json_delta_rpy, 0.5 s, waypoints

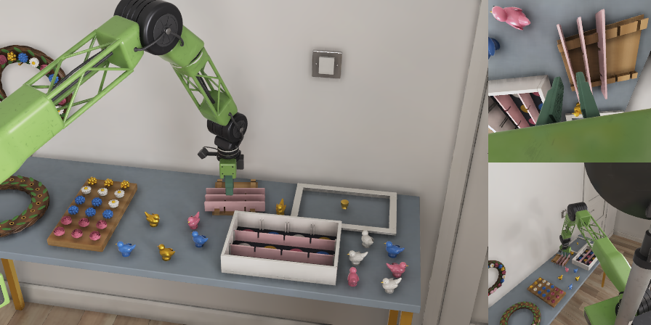R 970 71 81, 0 0 -100, 72 70 0, 24. Base. Camera -164 -1198 1339, 57 60 -56, 72 -69 -2

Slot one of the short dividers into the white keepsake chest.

{"arm": {"position": {"x": 2.4, "y": 1.0, "z": -61.3}, "rotation": {"roll": 0.2, "pitch": 0.0, "yaw": 0.3}}}
